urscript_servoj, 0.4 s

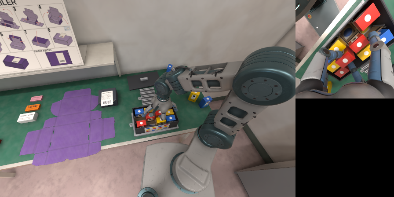R joints 30 -89 -1 137 1 43 41, 343 137 114, 2 0 -100, 95 30 2, 28, tips 0 -22 157, 98 0 156, 0 24 157, -97 0 156. Torso joints 582. Base. Head 6 56. Camera 11 171 742, 56 6 -83, 11 -99 0
servoj([0.5263, -1.5471, -0.0150, 2.3865, 0.0150, 0.7579, 0.7069])
rq_move(211)
set_thumb([0.000, -0.022, 0.157])
set_index([0.098, 0.000, 0.156])
set_middle([0.000, 0.024, 0.157])
set_ring([-0.097, 0.000, 0.156])
set_torso([0.582])
set_base([0.000, 0.000, 0.0000])
set_head([0.1134, 0.9763])

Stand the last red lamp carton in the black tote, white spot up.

servoj([0.5470, -1.5357, -0.0473, 2.3798, 0.0142, 0.7962, 0.6751])
rq_move(184)
set_thumb([0.000, -0.034, 0.157])
set_index([0.104, 0.000, 0.152])
set_middle([0.000, 0.036, 0.157])
set_ring([-0.103, 0.000, 0.152])
